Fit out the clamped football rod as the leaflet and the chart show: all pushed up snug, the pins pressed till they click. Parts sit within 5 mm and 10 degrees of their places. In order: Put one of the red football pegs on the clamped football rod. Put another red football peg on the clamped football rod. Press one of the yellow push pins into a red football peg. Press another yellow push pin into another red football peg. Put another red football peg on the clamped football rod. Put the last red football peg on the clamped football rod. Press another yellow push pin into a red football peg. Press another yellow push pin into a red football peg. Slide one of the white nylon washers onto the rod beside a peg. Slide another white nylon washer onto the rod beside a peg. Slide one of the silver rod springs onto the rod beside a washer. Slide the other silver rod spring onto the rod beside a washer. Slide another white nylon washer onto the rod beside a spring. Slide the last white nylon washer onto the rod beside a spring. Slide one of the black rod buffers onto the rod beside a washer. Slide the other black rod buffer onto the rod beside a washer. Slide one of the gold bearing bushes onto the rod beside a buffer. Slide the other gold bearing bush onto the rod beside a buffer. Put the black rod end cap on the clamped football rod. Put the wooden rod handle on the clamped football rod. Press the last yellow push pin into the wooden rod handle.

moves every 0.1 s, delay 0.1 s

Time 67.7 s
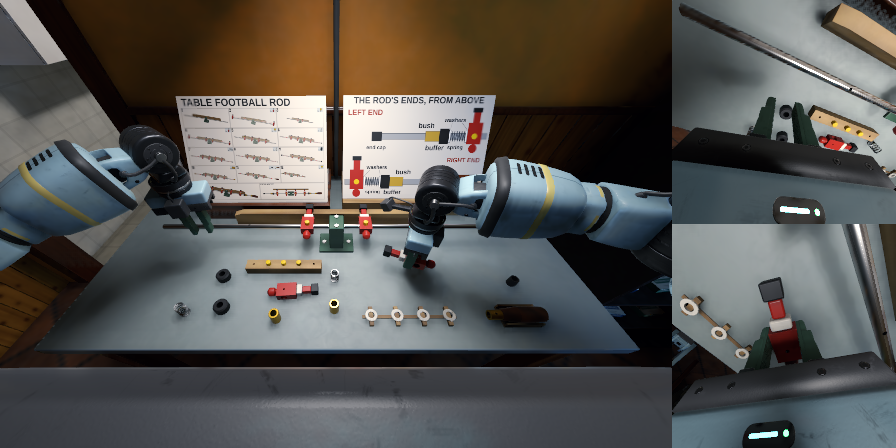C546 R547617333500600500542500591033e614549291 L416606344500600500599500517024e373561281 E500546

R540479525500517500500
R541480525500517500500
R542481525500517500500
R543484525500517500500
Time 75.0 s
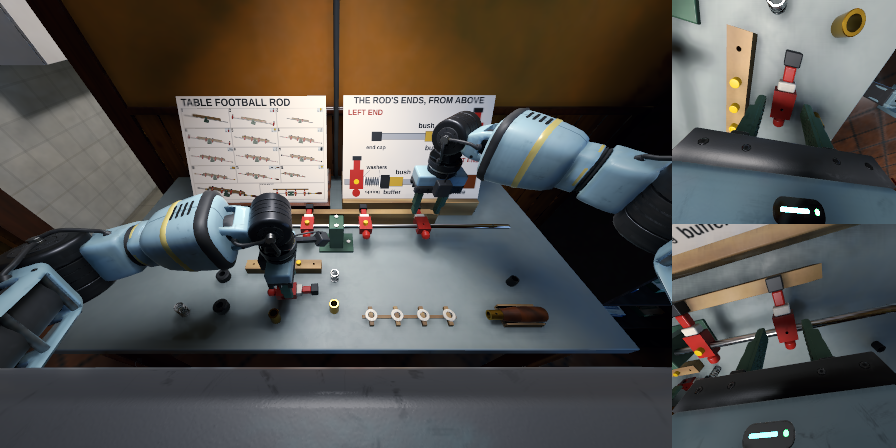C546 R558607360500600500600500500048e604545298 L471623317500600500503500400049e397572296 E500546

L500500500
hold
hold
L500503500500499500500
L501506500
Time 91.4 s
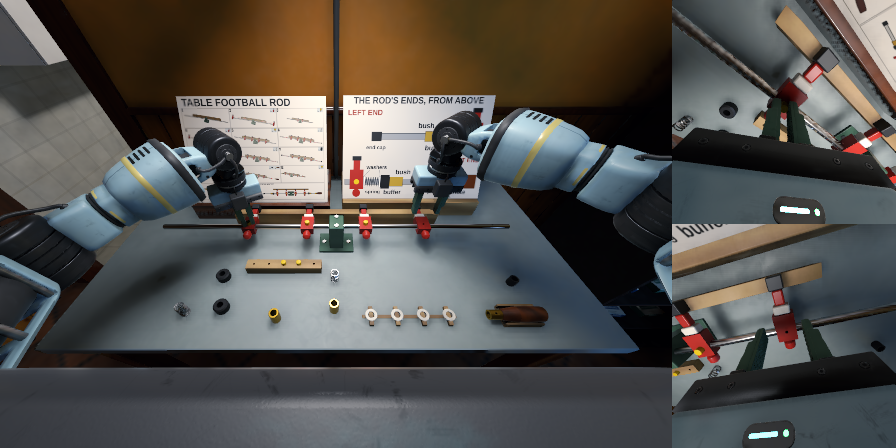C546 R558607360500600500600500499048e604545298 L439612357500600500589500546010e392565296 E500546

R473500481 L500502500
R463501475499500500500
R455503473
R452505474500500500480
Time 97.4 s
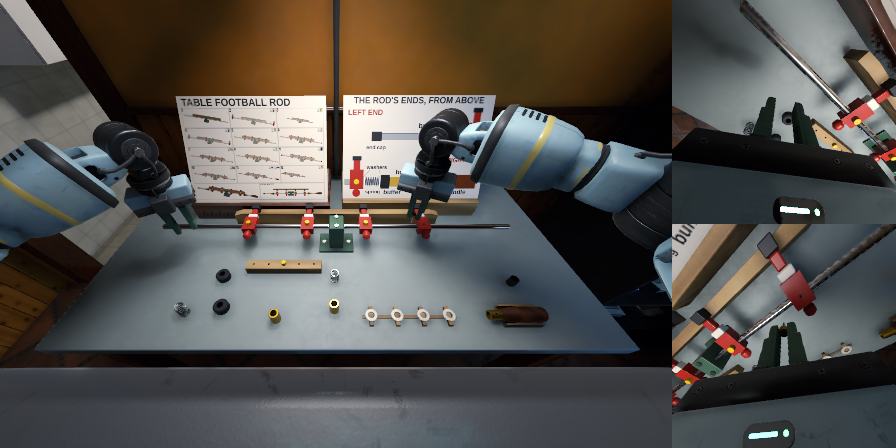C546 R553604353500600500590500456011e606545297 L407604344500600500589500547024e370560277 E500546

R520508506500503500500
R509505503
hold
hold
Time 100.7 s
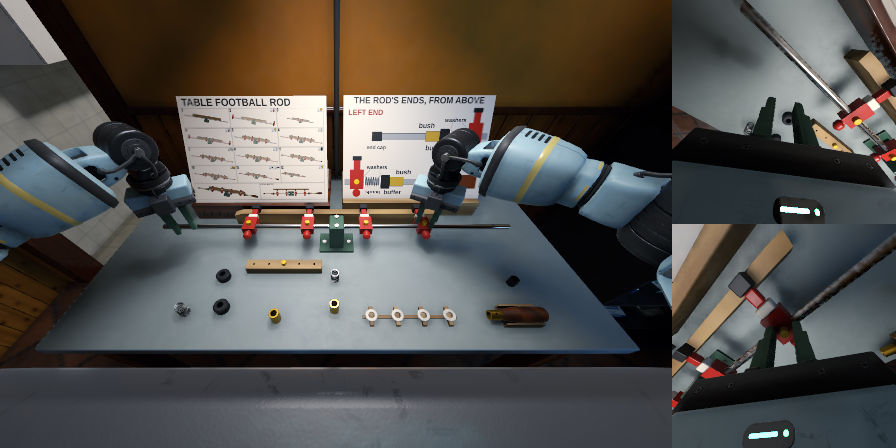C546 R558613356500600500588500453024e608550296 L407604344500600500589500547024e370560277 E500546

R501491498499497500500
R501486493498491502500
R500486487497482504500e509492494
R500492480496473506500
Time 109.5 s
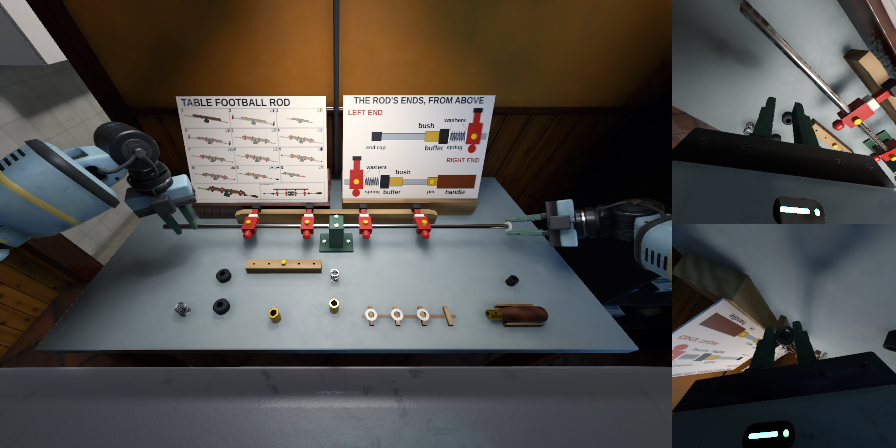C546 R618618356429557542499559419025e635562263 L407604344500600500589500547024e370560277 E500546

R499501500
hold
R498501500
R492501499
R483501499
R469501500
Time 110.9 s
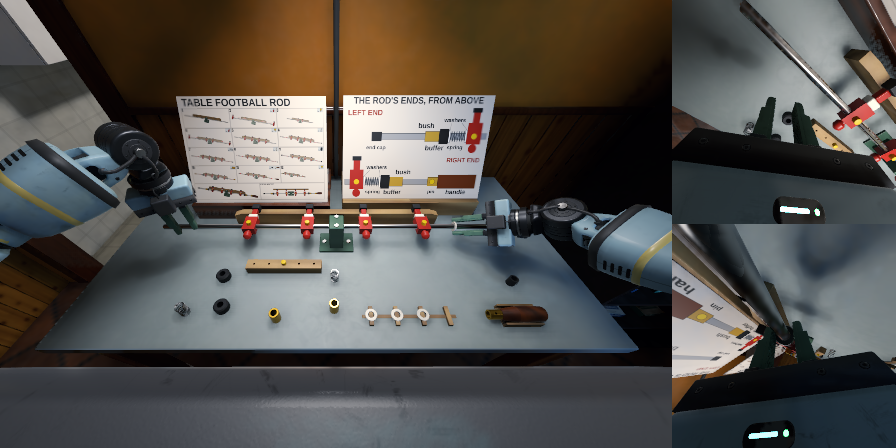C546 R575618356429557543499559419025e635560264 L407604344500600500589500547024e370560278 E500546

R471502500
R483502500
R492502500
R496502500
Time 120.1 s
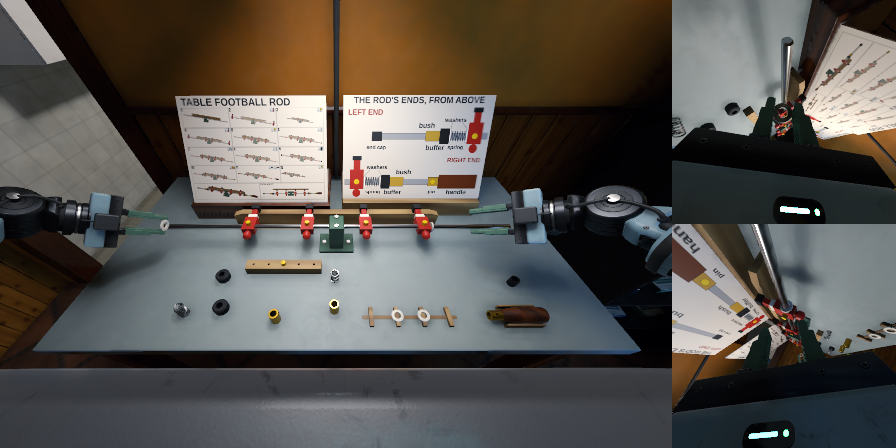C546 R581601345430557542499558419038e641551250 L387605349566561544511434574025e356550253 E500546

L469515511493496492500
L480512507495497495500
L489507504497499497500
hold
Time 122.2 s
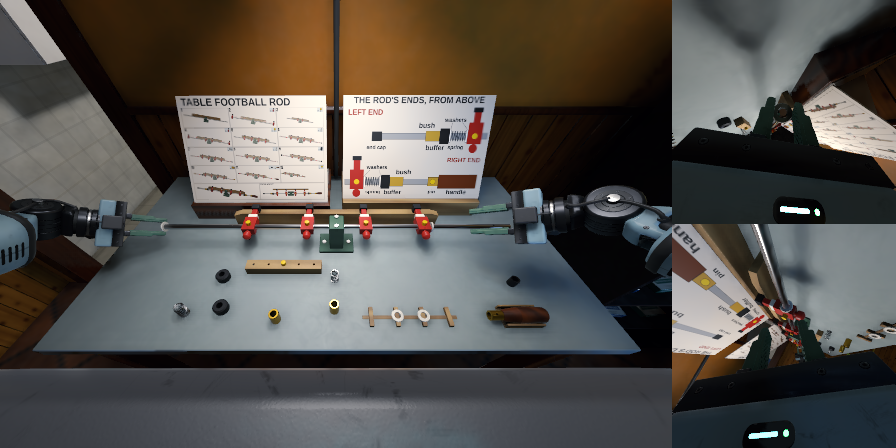C546 R581601345430557542499558419038e641551249 L379617358571557541500441581025e363557267 E500546

L517500500
L531500500
L542500500e497492495
L548499500
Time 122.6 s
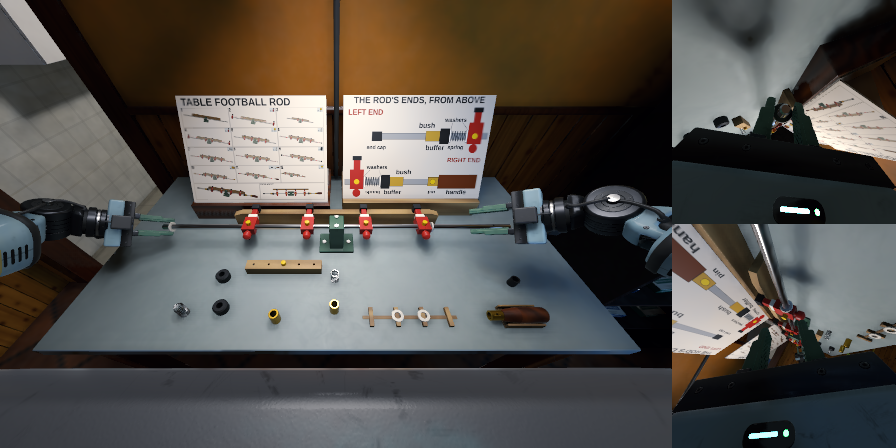C546 R581601345430557542499558419038e641551250 L389617358571557542500441581025e362555265 E500546

L550499499
L551500499
L550500500
L549500500
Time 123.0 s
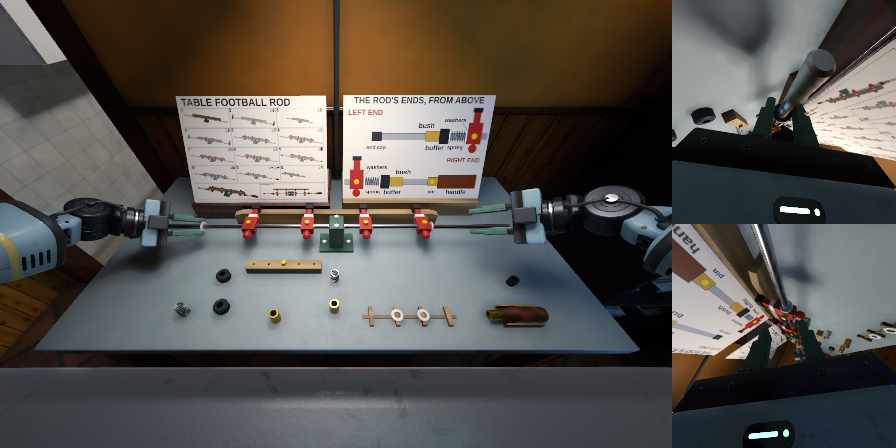C546 R581601346430557542499558419038e641551250 L411617358571557541500441581025e362554266 E500546

L547499500
L537499500
L527499499
L516500500
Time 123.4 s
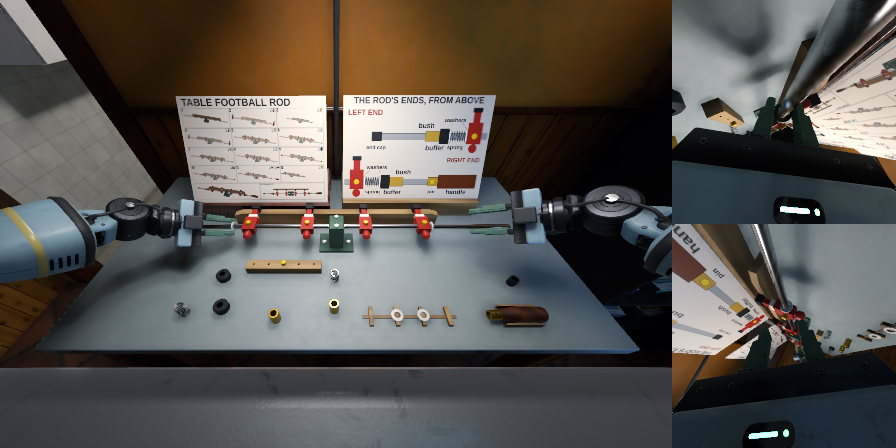C546 R581601345430557542499558419038e641551250 L430617358571557542500441581025e364553271 E500546

L508500500
L503500499
hold
hold
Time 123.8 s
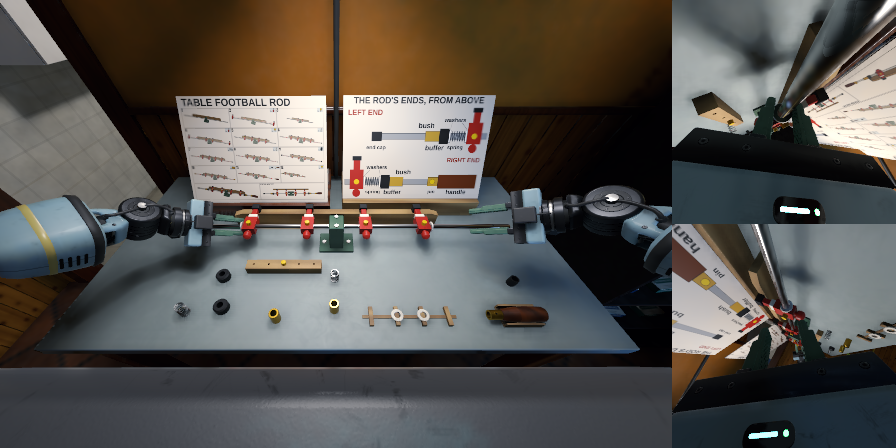C546 R581601346430557542499558419038e641551250 L433617358571557542500441581025e365553272 E500546

L500500500500501500513
hold
hold
hold
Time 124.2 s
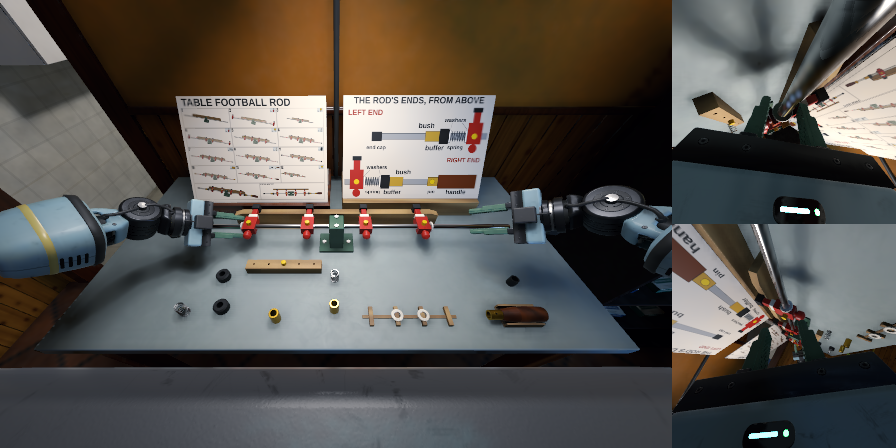C546 R581601346430557542499558419038e641551250 L433617358571557541501441581038e365553272 E500546

L499499499
L498496496
L497491493
L495485487503503502500
L492483480507506505500e488487480
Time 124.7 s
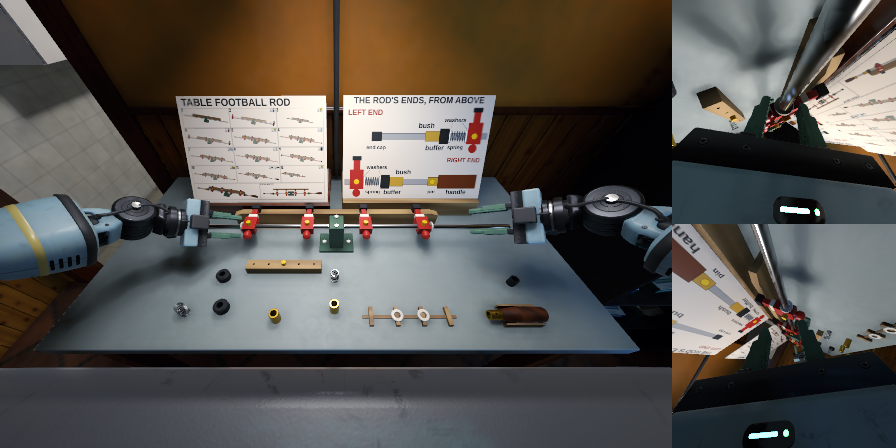C546 R581601345430557542499558419038e641551250 L432613355571557541503439580038e363550268 E500546

L490489475515513511500
L489496472522519516500
L488501472525523518500
L488503472526524519503
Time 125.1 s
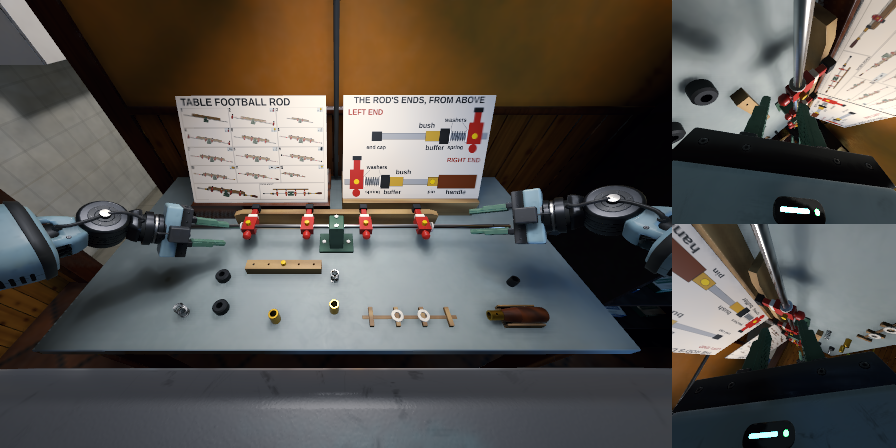C546 R581601345430557542499559419038e641551250 L427610343569560540536423554038e357548256 E500546

L488505472526525519500
L488506471525525518500
L488506472525526518500
L488507472526526519500
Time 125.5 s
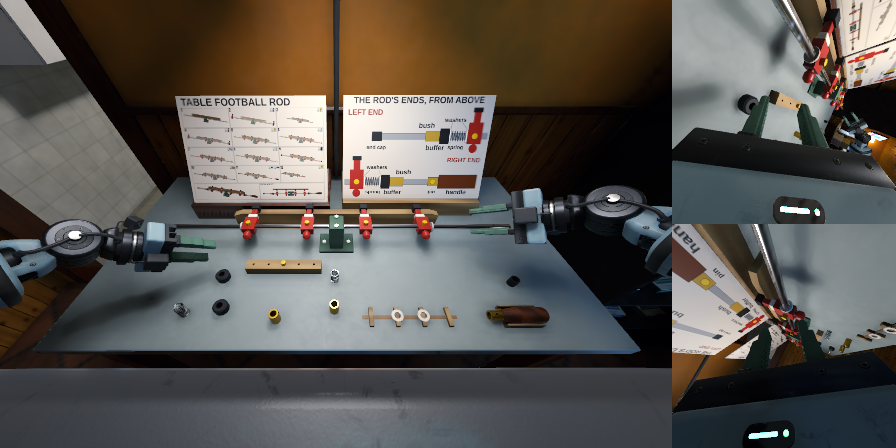C546 R581601345430557542499558419038e641551250 L421613330567564538568427502041e354549244 E500546

L488507472526526518500
L488507471525527518500
L488508472524528518500
L488508472524528518500
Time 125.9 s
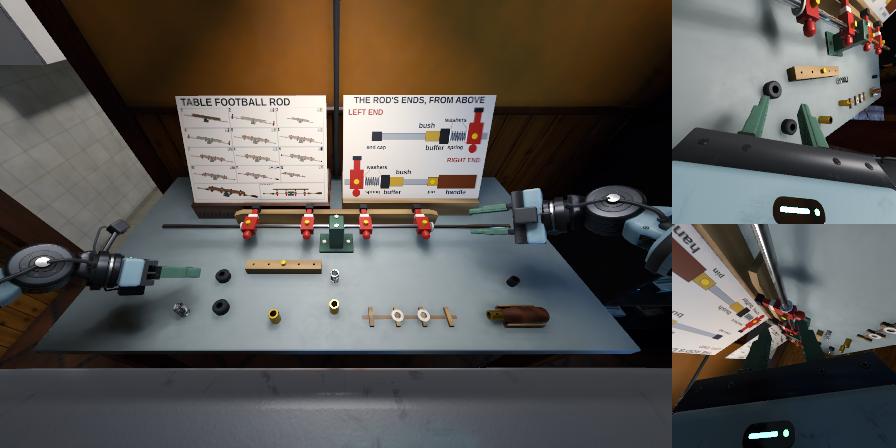C546 R581601345430557542499558419038e641551250 L416616317564567537574457448041e352549232 E500546

L488509473524527517500
L490509475522525516500e500501476
L492508482516520512500e500503483
L495505489510513508500
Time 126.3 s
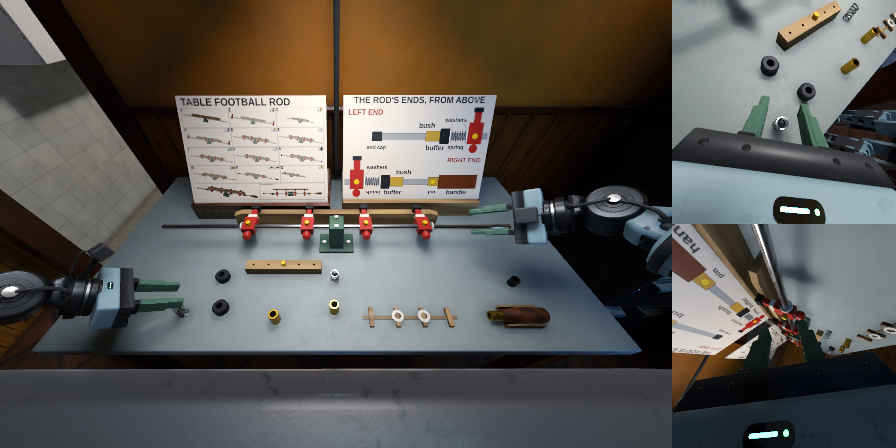C546 R581601345430558542499558419038e641551249 L411619306562570535554494416041e352549221 E500546

L497502495505506504500
L500502498501502501500
hold
hold
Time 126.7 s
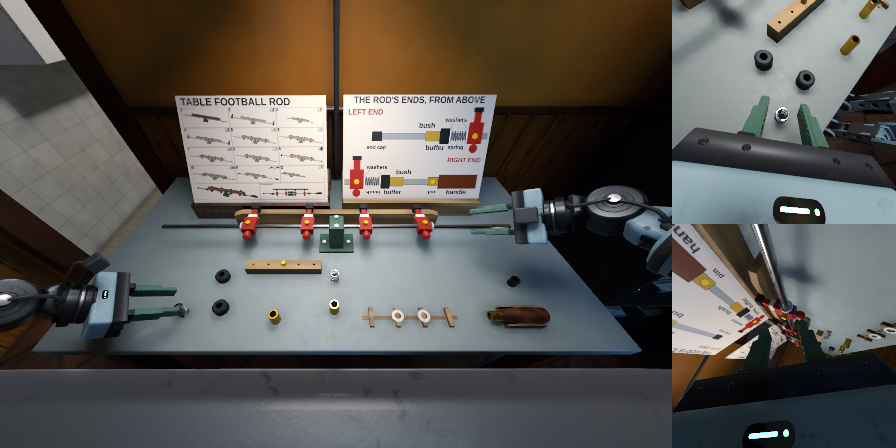C546 R581601345430557542499558419038e641551249 L411620305561571535549500413041e352549220 E500546

hold
L500503500
L501507499
L501512499
L501515499
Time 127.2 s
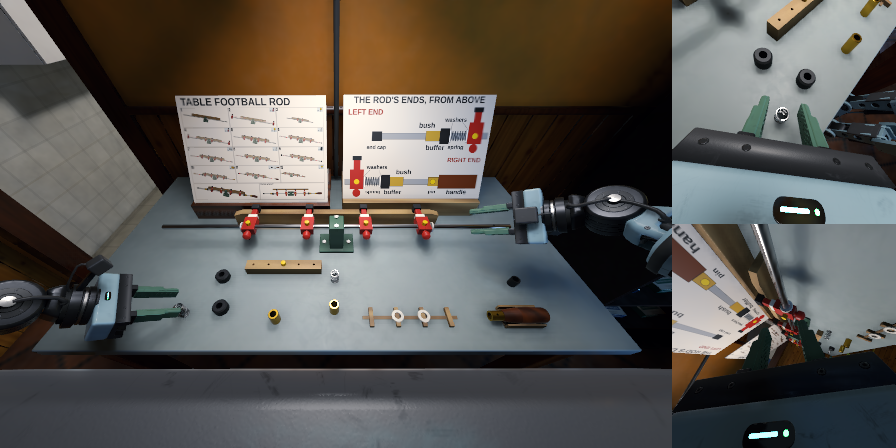C546 R581601345430557542499558419038e641551249 L411623305561571535549500413041e352549221 E500546

L501517499
L500516500
L500512500
L500508500
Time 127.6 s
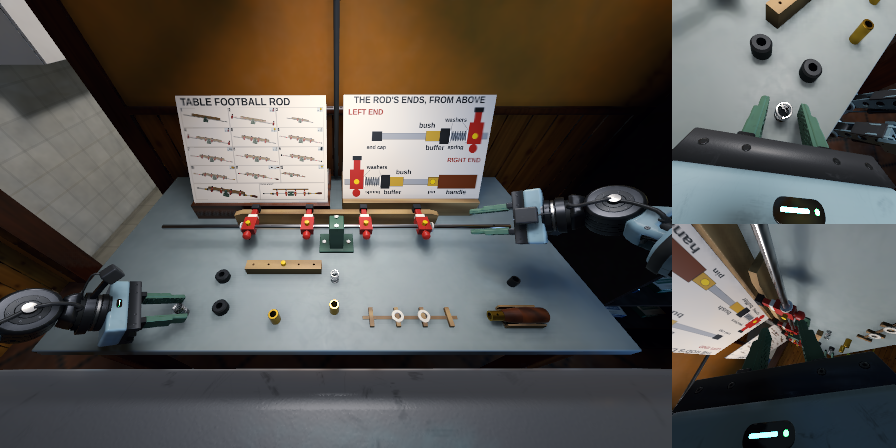C546 R581601345430557542499558419038e641551249 L411629305561571535549500413041e352550225 E500546

hold
hold
L500500500500500500460
hold
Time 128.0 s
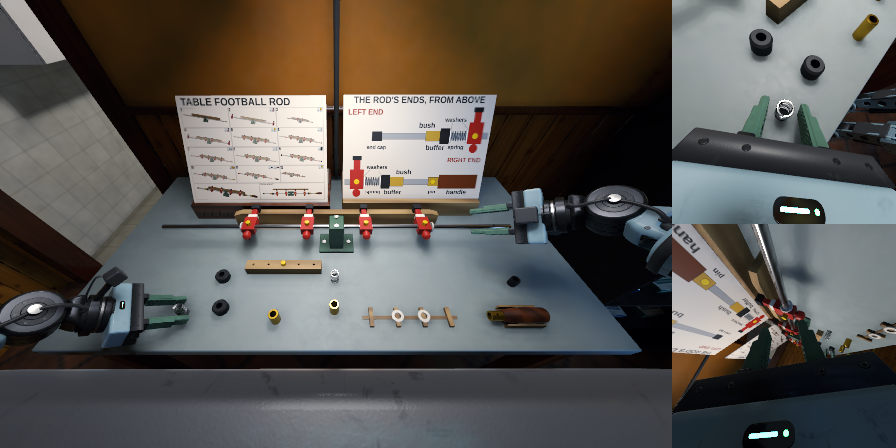C546 R581601345430557542499558419038e641551249 L411630305561571535550500413037e352550226 E500546

hold
hold
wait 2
L499497501499499499500
L498493503498497498500
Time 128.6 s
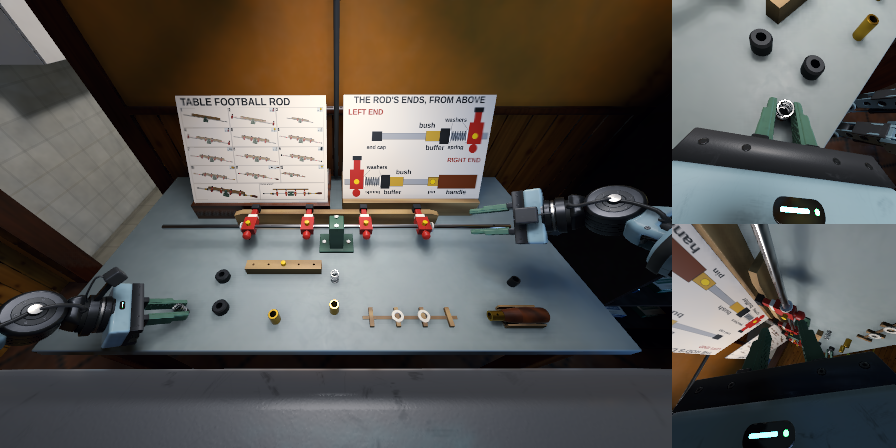C546 R581601345430557542499558419038e641551249 L411630305561571535550500413021e352550225 E500546

L493488508493491495500
L489485514487485491500
L484485521482480487500
L480486525479476484500
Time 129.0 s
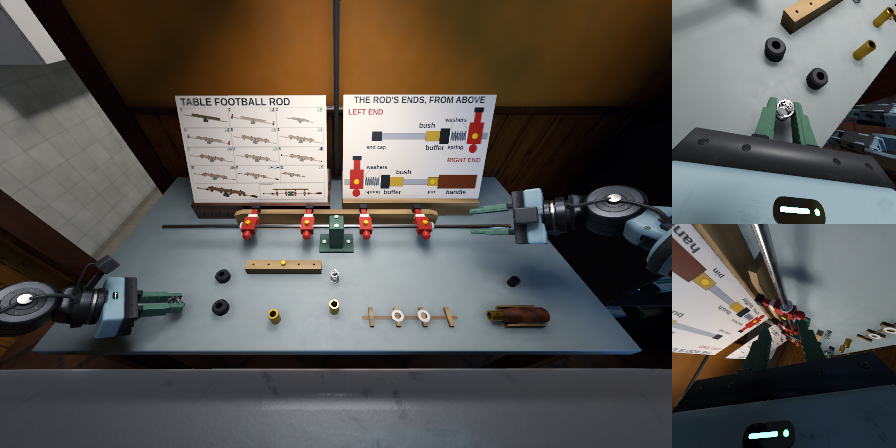C546 R581601345430557542499559419038e641551249 L407625309562570535563482424021e352549226 E500546

L479487526478474484500
L479488526478474484500
L479488527477475483500
L478489527477475483500
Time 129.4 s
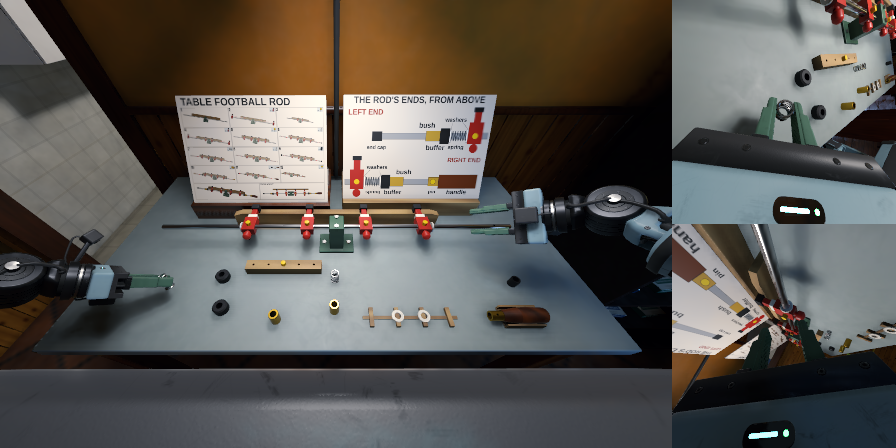C546 R581601345430557542499558419038e641551249 L398619321565566537576445465021e352549233 E500546

L478489527477476483500
L479490526476476483500
L479490527476476483500e504497524
L478491528476476483500
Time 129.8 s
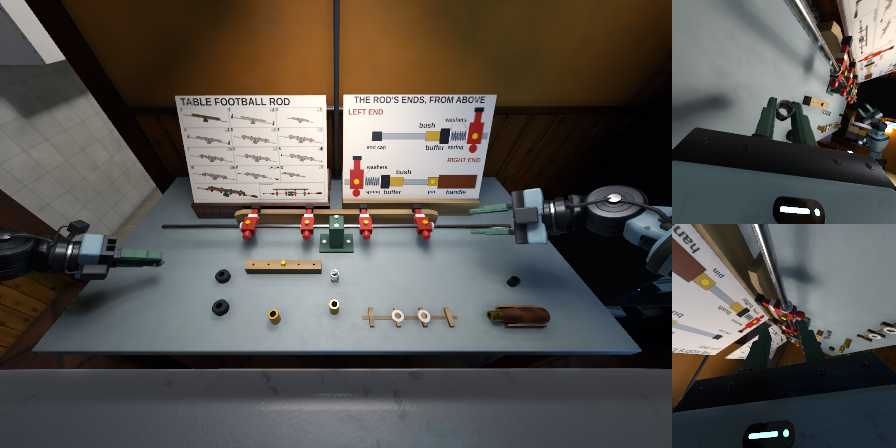C546 R581601345430558542499558419038e641551249 L389615333568563539561423517021e353549242 E500546

L478491528475477483500
L478495526474478482500
L479493527476478483500
L480494525478480484500
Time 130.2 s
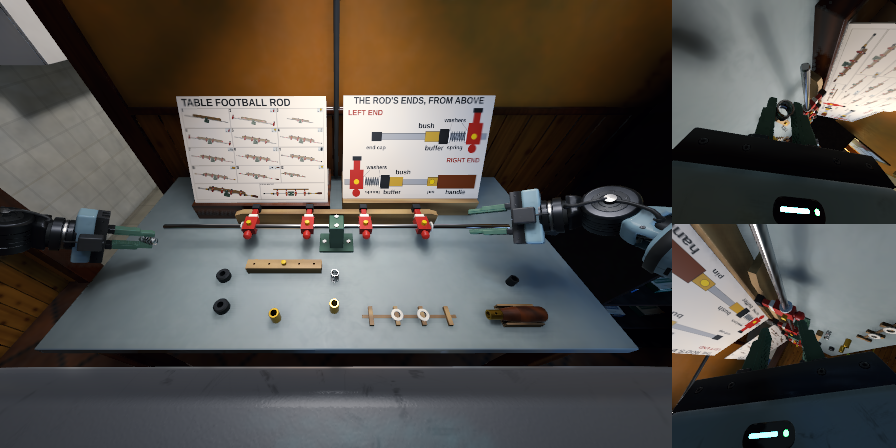C546 R581601346430557542499558419038e641551250 L379611346570559540526427563021e357550256 E500546

L485497518483485488500
L491499512489490493500
L496499506495495497500
hold
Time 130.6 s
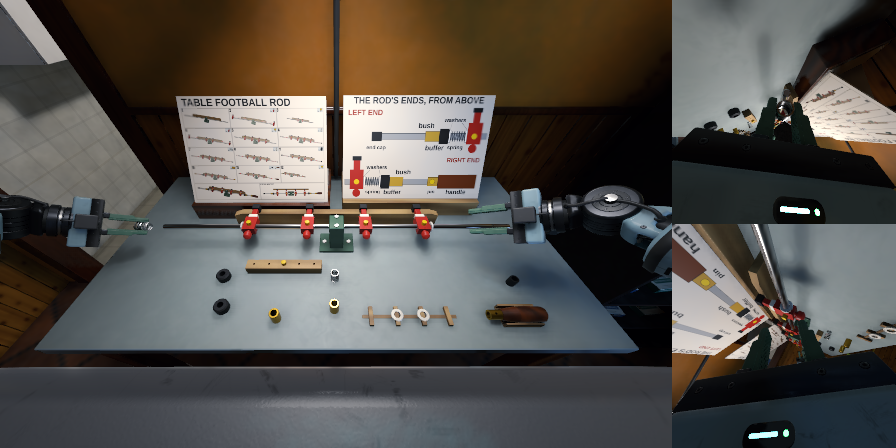C546 R581601346430557542499558419038e641551250 L373610353571557541501441581021e360551263 E500546

L500500499500500500500
hold
hold
hold
L500503503
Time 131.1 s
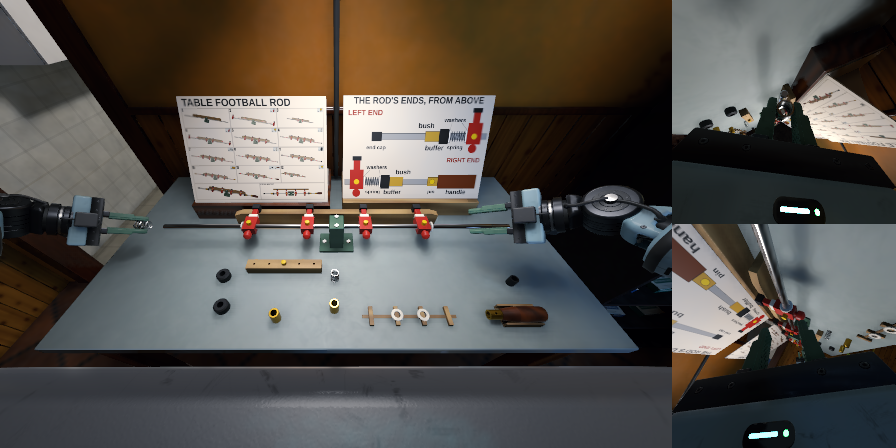C546 R581601346430557542499558419038e641551250 L373610353571557541501441581021e360551263 E500546

L500507505
L502513509e507504514
L503515511
L504513509
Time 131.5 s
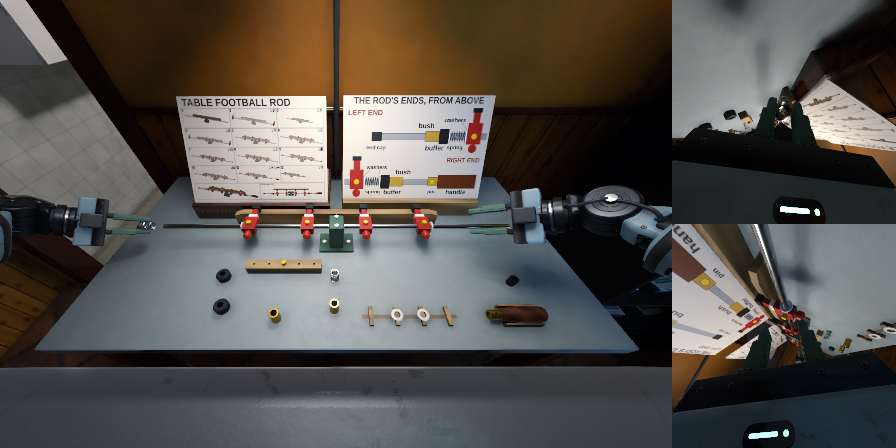C546 R581601345430558542499558419038e641551250 L374614355571557541501441581021e363553269 E500546

L505507506
L506504503
L507501501
L505500500
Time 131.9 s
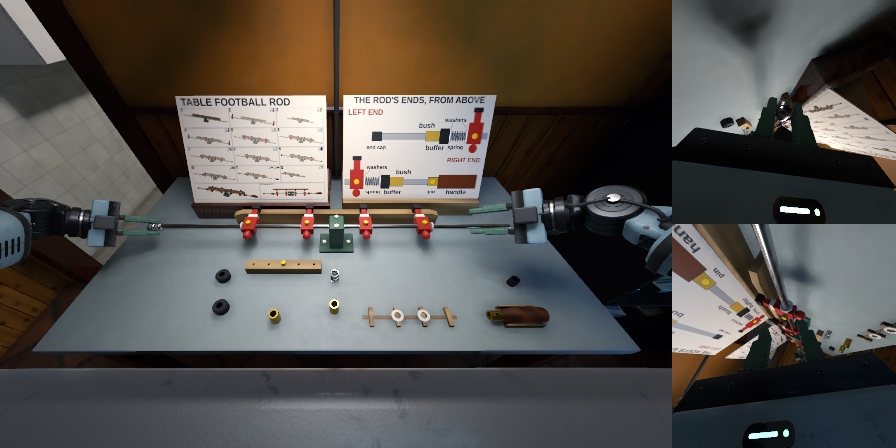C546 R581601345430557542499558419038e641551250 L376617358571557541501441581021e364554270 E500546

L502500500
L501500500
hold
hold
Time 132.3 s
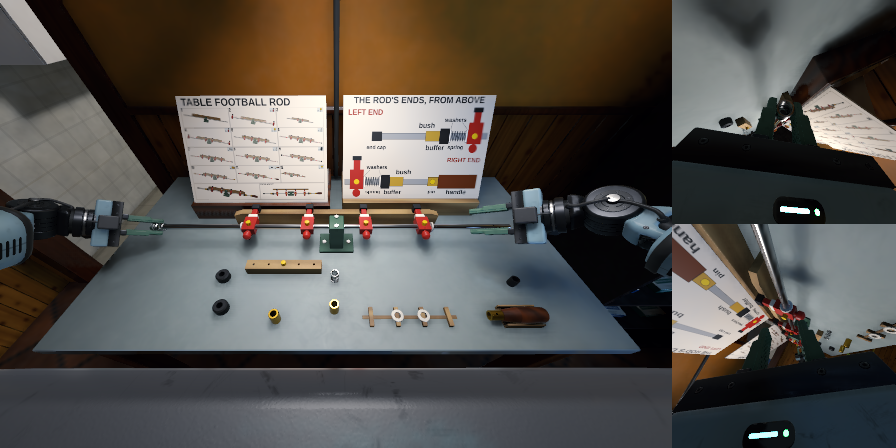C546 R581601345430557542499558419038e641551250 L377617358571557541501441581021e364554269 E500546

L508500499
L517500500
L530500500
L542500500
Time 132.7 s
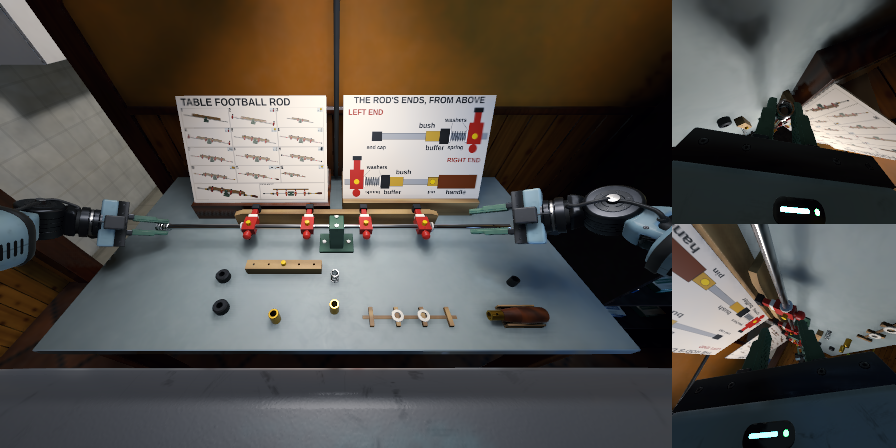C546 R581601345430557542499558419038e641551250 L385617358571557541501441581021e363552267 E500546

L549499499
L550499499
L551500499e502493504
L551500500
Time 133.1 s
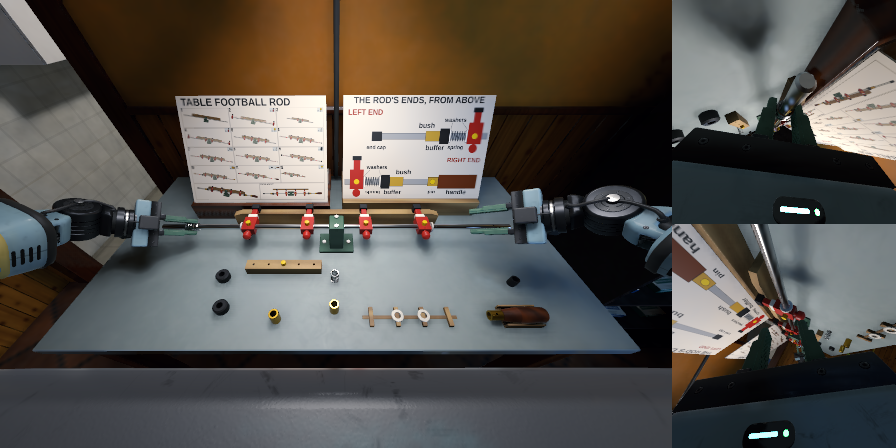C546 R581601345430557542499558419038e641551250 L407617358571557541501441581021e362550267 E500546

L550500500
L546500499
L537499499
L527499499
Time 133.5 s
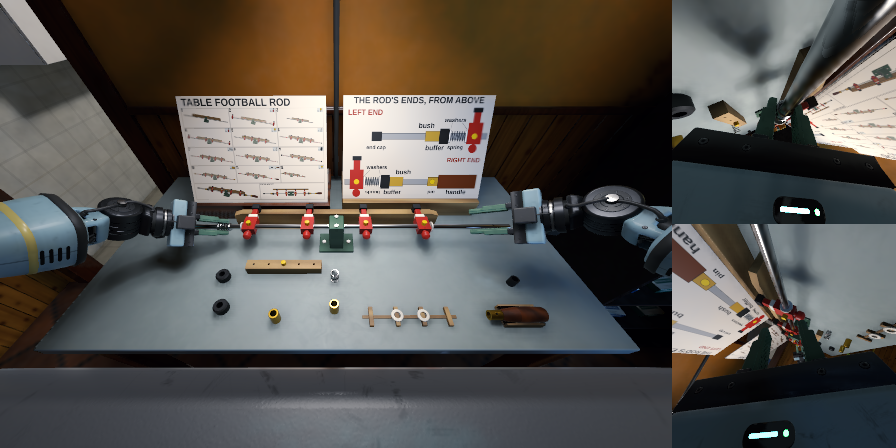C546 R581601345430557542499558419038e641551250 L426617358571557541501441581021e365548271 E500546

L516500499
L507500499
L502500499
hold
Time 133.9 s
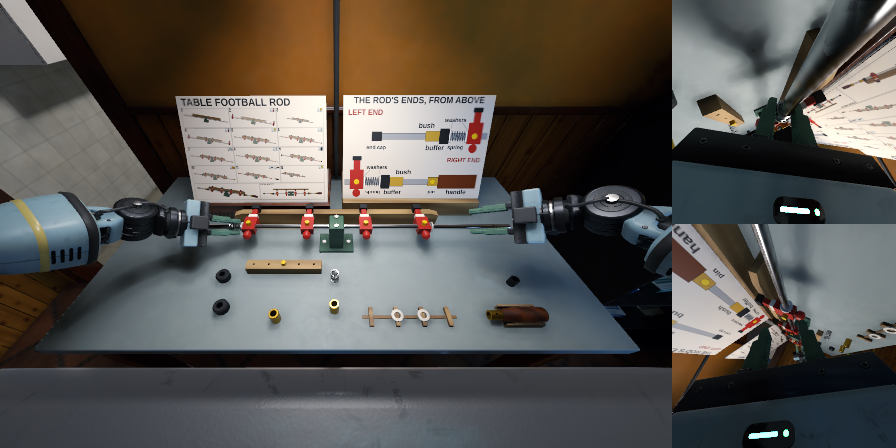C546 R581601345430557542499558419038e641551250 L431617358571557541501441581021e366548273 E500546

hold
R492500498505496497500 L501500499499500499511
R481501495510491493500
R467504492516485488500
R456506490522480483500
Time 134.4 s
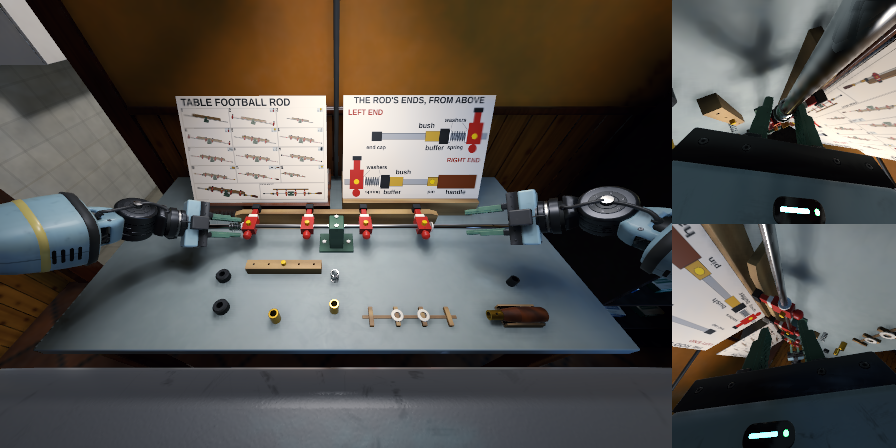C546 R575601344430558542511566426038e641552251 L431617357571557541500441581032e365548273 E500546

R450508489525477481500
R449508489526476481503
R449510488525476481500
R449510488525476481500e487500528 L500499500
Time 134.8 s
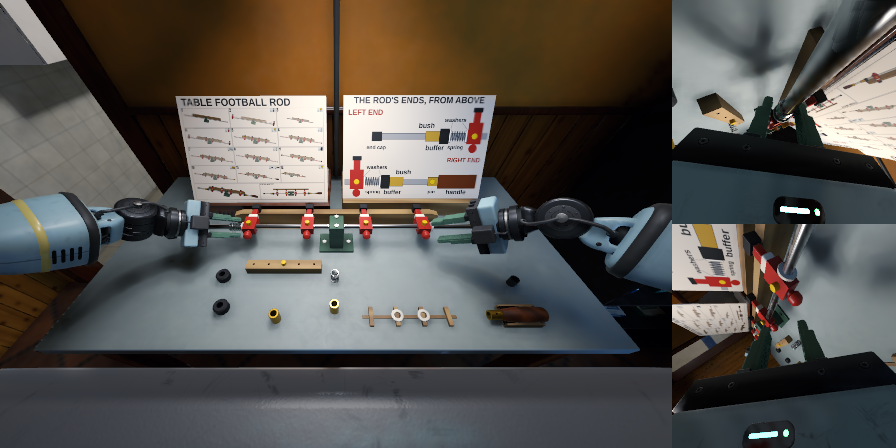C546 R553605339432562540552578466041e637553260 L431617357571557541500442581032e366548273 E500546

R449511489525475482500e484501532 L499496498
R450512489525474482500e480504534 L498493495
R450513488524474481500 L496489491
R450512488524474481500 L496484489
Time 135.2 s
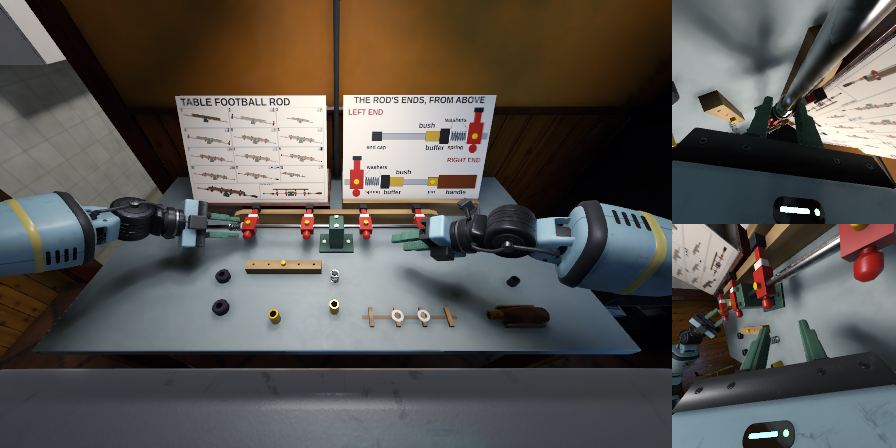C546 R531610333435565538575563520041e629554274 L430615355571557541500442581032e364546270 E500546

R450515488524473482500 L496487490
R450515489524472482500e464507536 L497491493
R452516490523473483500e461503535 L499496497
R456515491521475485500e461502530
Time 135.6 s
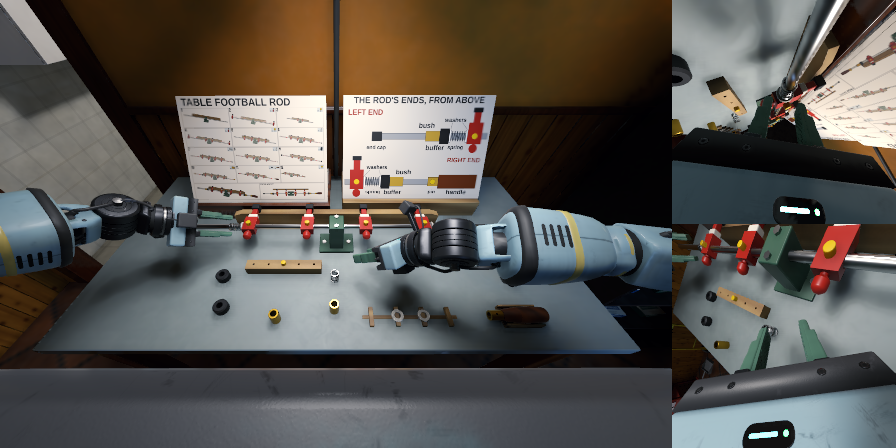C546 R508616329437569536568526569041e613558291 L429610352571557541500441581032e362543266 E500546

R468512493516482488500e469502521
R481507495510489493500e480500513
R492504497504495497500
R498501499501498499500
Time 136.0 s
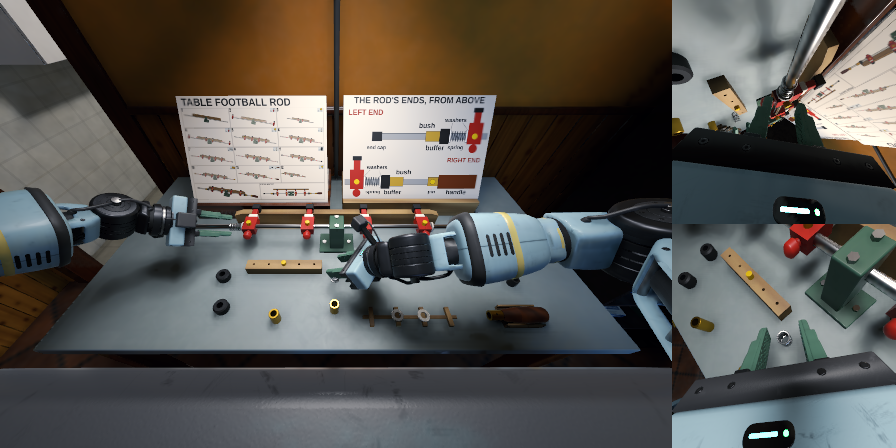C546 R496621325439571536551501586041e603558297 L429610352571557541500442581032e362544266 E500546

hold
hold
R500501500
hold
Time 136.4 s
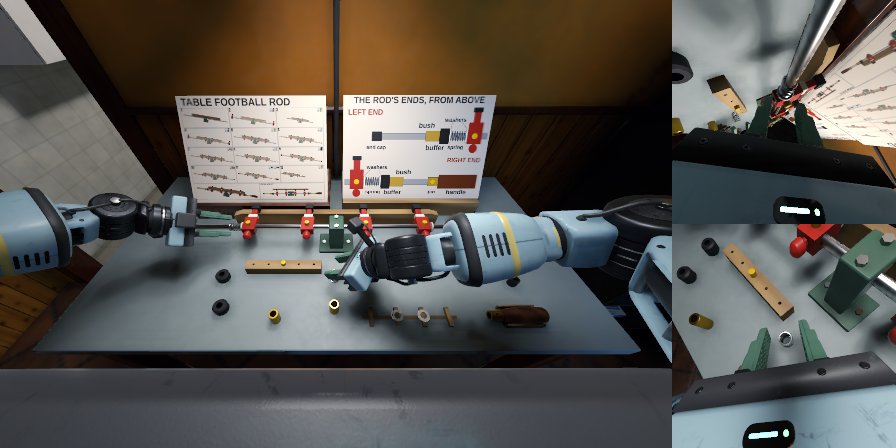C546 R496620325439571535550500587041e603558297 L429610352571557541500442581032e362544266 E500546

hold
hold
R500503500
R500507499
R499512499
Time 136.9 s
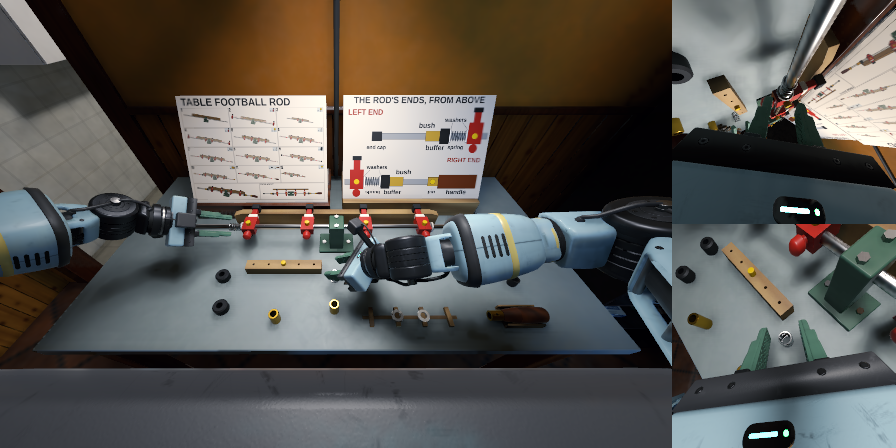C546 R496622325439571535550500586041e603559297 L429610352571557541500442581032e362544266 E500546

R499515499
R500517499
R500516500
R500512500
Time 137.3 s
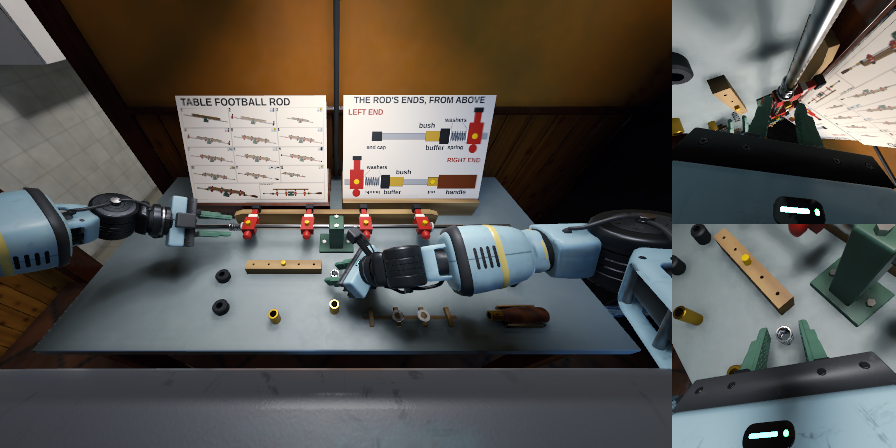C546 R495629325439571535550500586041e602565296 L429610352571557541500442581032e362544266 E500546

R500508500
hold
hold
R500500500500500500460
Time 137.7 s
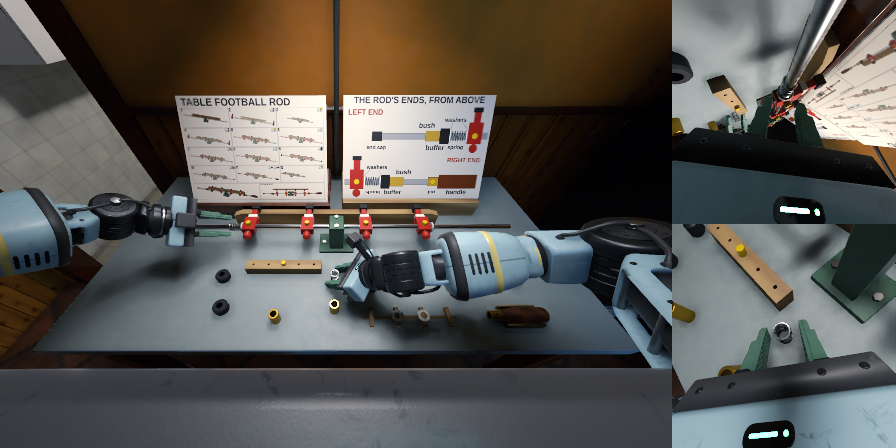C546 R495631325439571535550500586041e602566296 L429609352571557541500441581032e362543266 E500546

hold
hold
hold
hold
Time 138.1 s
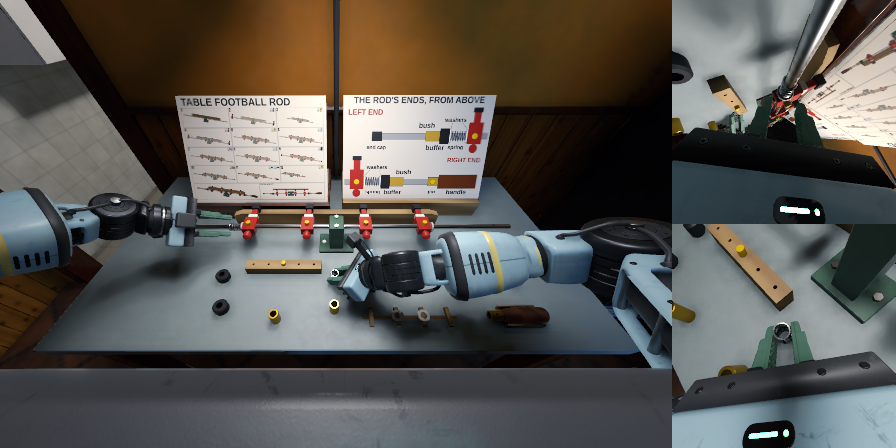C546 R495631325439571535550500586020e602566296 L429610352571557541500442581032e362544266 E500546

hold
R503497500499501500500
R507493501498503502500e507493498
R519488504495507505500
R532486506490512507500
R543487508487516510500
